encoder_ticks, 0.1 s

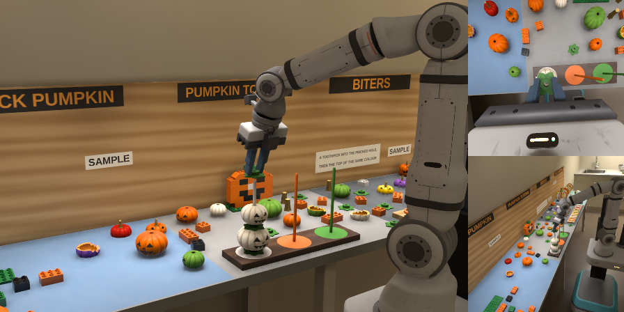R joints 67 -7 120 -11 49 29, 194 -392 1036, -1 -34 -94, -100 -1 1, 23. Torso joints 385. Base. Camera 867 586 1334, -52 -83 -22, -85 53 1
2808,1968,3416,1926,2604,2372,23,385,0,0,2048

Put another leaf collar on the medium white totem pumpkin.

2809,1975,3431,1922,2582,2378,18,385,0,0,2048
